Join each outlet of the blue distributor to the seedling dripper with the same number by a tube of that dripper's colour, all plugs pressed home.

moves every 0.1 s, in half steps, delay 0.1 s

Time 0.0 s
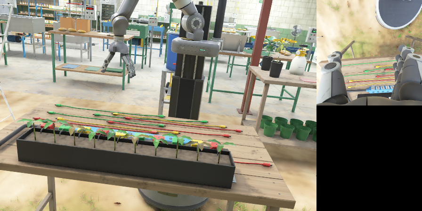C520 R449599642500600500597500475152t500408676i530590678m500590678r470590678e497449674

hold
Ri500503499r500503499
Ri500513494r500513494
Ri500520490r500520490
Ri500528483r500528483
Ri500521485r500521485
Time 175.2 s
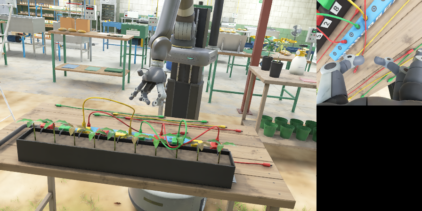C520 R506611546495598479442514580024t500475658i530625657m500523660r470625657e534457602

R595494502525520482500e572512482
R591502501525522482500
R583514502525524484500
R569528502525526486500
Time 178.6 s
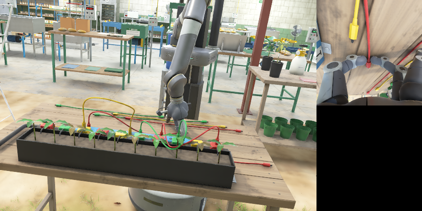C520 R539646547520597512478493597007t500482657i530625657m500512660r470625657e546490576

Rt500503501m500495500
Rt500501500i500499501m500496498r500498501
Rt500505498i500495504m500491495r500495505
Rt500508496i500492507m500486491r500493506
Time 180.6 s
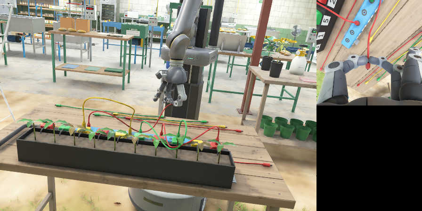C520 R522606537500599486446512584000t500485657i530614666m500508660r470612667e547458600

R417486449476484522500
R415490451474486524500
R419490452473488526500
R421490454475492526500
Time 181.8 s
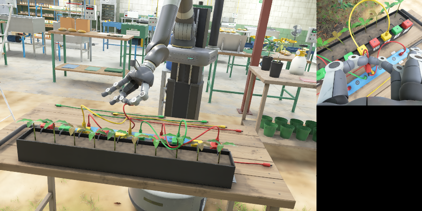C520 R473598507457564436422510562000t500485657i530615665m500506659r470613667e523468592

R443496466473498528500t500504499i500501499r500498501
R443498464473496528500t500505498i500501499m500493496r500497502
R445502466475496528500i500501499m500492496r500495503
R449518465475496526500t500506497i500501499m500491495r500494503
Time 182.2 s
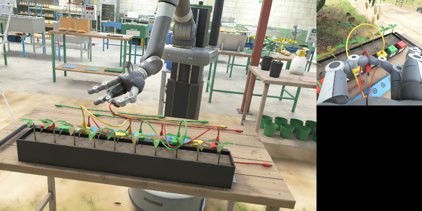C520 R460597499448540424419505558000t500486657i530612667m500506660r470610668e517481585

R455542464478496525500i500501499m500490494r500495503
R467558470483498517500t500507497i500502499m500489494r500495503
R485556481t500507496i500502499m500488493r500495503e489578472
R497538491496500501500t500508496i500501499r500495503
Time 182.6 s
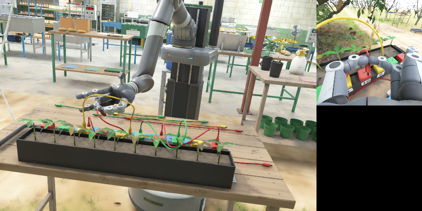C520 R451605491446522419417500556000t500486658i530610669m500506660r470603672e512500577

R503518496t500509495m500487491r500495502
R500508500t500506497i500499501m500490494r500495502
Rt500504498i500501499m500493496r500495502
hold
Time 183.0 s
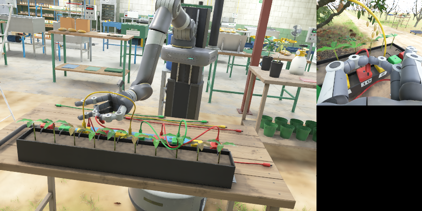C520 R451609491446521419417500556000t500486658i530607671m500506660r470597675e512503576

hold
Ri500496502
hold
Ri500494503
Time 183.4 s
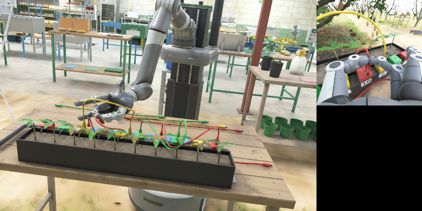C520 R451609491446521419417500556000t500486658i530606671m500506660r470595676e512503576

Ri500495503
R498500498495504503500i500495503
R497500495488512508500
R497502493484516513500t500505498i500498501
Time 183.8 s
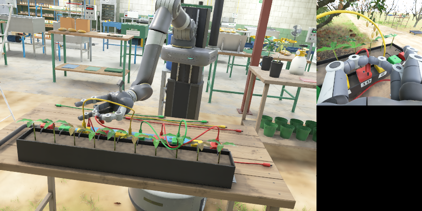C520 R451609491443518420418500558000t500486658i530600675m500506660r470595676e512506575

R497502493481518515500
R496502497486514512500t500506497m500491495
R498502500493508505500m500490494
Ri500499500m500491495
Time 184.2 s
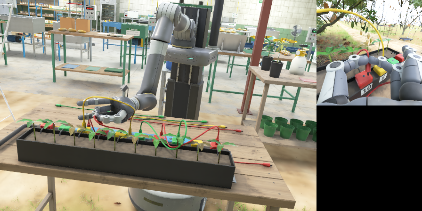C520 R450609490434504425425500566000t500486658i530598675m500506661r470595676e513514572

Rt500504498m500493496r500499501
Ri500499500
Ri500498501
Ri500497501
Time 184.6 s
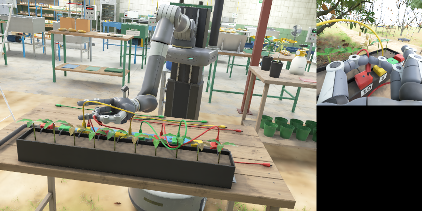C520 R450609490433504425425500567000t500486658i530597676m500506661r470594677e513514572

hold
hold
R505502493
R511506484
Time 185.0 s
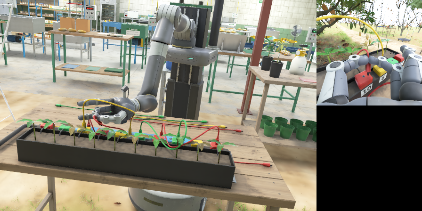C520 R450609489433504425425500567000t500486658i530594677m500506661r470594677e514514572

R511510484
R508512491
R501512496
R497510495
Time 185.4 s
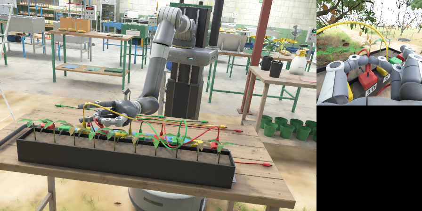C520 R452611487433504426425500567000t500486658i530594677m500506661r470594677e514517571

R495510495
R495510495
R496510497
R498510502
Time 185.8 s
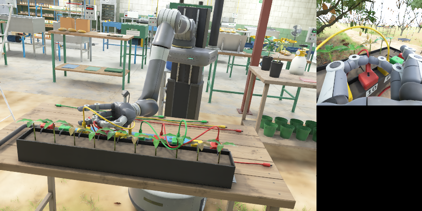C520 R451613485433503426425500567000t500486658i530594677m500506661r470594677e514520571

R503510509505496497500t500505497m500492495
R509508516510490491500t500506496i500501500m500490494
R514508523512488490500t500507496m500489493
R516510527514488490500t500508495m500487492
